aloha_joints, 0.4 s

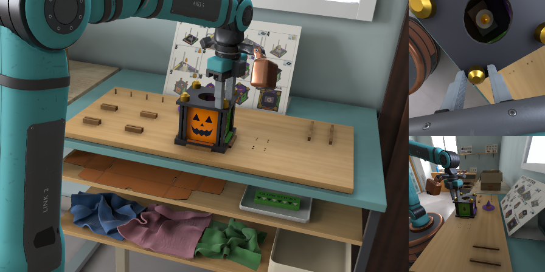R joints 14 3 101 0 76 93, 665 -156 157, 0 -1 -100, 96 -30 0, 34. Camera -422 -457 607, 86 27 -44, 33 -94 7
[0.251, 0.053, 1.760, -0.009, 1.321, 1.623, 0.31]

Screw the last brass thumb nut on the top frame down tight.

[0.251, 0.052, 1.761, -0.007, 1.321, 0.566, 0.31]
